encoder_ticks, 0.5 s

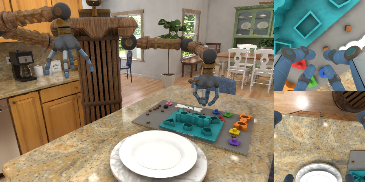R joints 47 104 -75 117 109 -96 -17, 569 -145 353, 0 0 -100, 0 100 0, 195, tips 0 -110 179, 109 0 179, 0 109 179, -109 0 179. L joints 81 87 -94 95 86 -86 62, 609 621 110, 1 0 -100, -67 -74 -1, 31, tips 0 25 178, 25 0 179, 0 -25 179, -26 0 178. Torso joints 400. Base. Camera 1590 7 543, -93 18 -31, 20 98 -3
2587,3233,1196,3382,3293,953,1853,195,0,-110,179,109,0,179,0,109,179,-109,0,179,2974,3033,979,3132,3024,1075,2752,31,0,25,178,25,0,179,0,-25,179,-26,0,178,400,0,0,2048

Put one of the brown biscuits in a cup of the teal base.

2587,3233,1196,3382,3292,953,1853,195,0,-110,179,109,0,179,0,109,179,-109,0,179,3003,3026,954,3154,3014,1092,2716,19,0,24,179,24,0,178,0,-24,179,-23,0,178,400,0,0,2048
